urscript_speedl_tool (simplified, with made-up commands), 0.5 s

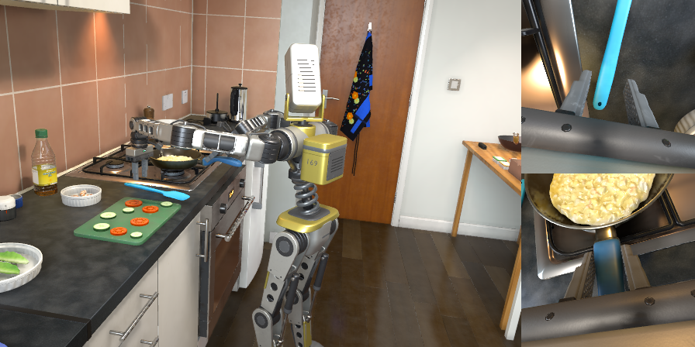R -191 521 1913, -70 70 17, 24 0 97, 33. L -452 566 1753, 0 100 0, -43 0 -90, 42. Base. Camera 618, 2 29 96, 100 -6 0

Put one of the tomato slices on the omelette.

right: speedl(in_tool([0.053, 0.000, -0.052, -0.01, 0.12, 0.00]), a=5)
right: rq_move(255)
left: speedl(in_tool([0.037, 0.037, -0.059, 0.04, -0.12, -1.03]), a=5)
left: rq_move(157)
set_base([0.000, 0.000, 0.000])
